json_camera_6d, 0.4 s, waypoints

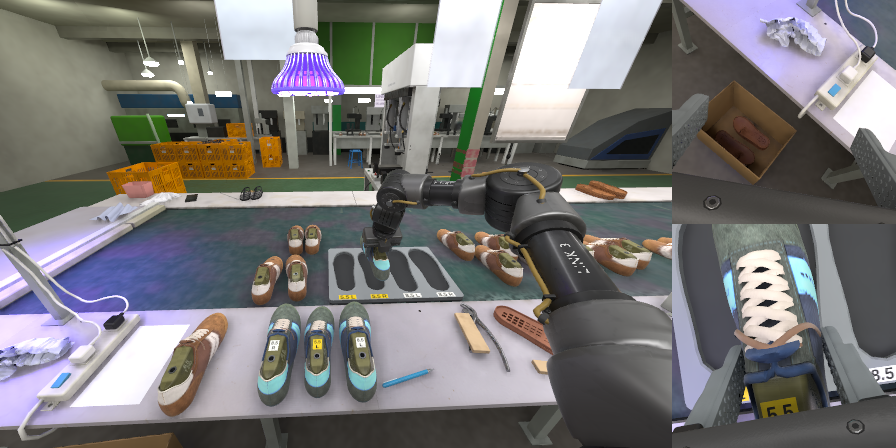R 139 96 776, -1 60 80, 100 -6 6, 56. L -620 254 176, -42 27 87, 82 -30 48, 110. Base. Head -24 26. Camera 578, 0 -90 -44
{"right": {"position": [0.139, 0.096, 0.776], "rotation": [-0.089, -0.795, 0.601, 0.996, -0.064, 0.063], "gripper": 0.056}, "left": {"position": [-0.620, 0.254, 0.176], "rotation": [-0.389, -0.916, 0.095, 0.822, -0.299, 0.484], "gripper": 0.110}, "base": [0.000, 0.000, 0.000], "head": [-0.417, 0.455]}

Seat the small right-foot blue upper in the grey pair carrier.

{"right": {"position": [0.148, 0.102, 0.788], "rotation": [-0.033, -0.767, 0.640, 0.999, -0.016, 0.033], "gripper": 0.047}, "left": {"position": [-0.621, 0.255, 0.175], "rotation": [-0.389, -0.916, 0.094, 0.822, -0.300, 0.484], "gripper": 0.110}, "base": [0.000, 0.000, 0.000], "head": [-0.417, 0.455]}
